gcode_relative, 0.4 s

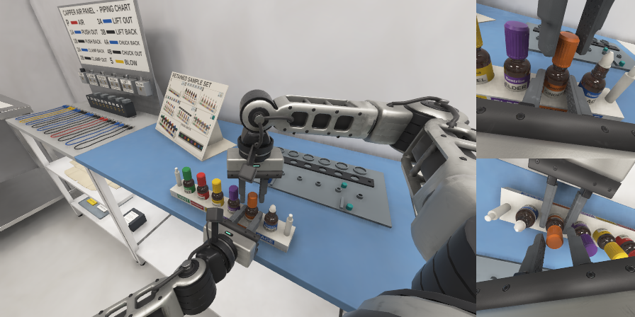R 365 -263 101, 0 0 -100, 55 83 0, 33. L 363 -261 45, 42 -89 -17, -91 -42 0, 32. Base. Camera 113 -50 424, 69 -47 -55, -57 -82 0

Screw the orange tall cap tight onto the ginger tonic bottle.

T1 G91 G1 X0.0 Y0.0 Z0.0 A0.0 B0.0 C-0.3 S0.4
T2 G91 G1 X0.0 Y0.0 Z0.0 A0.0 B0.0 C0.0 S0.0
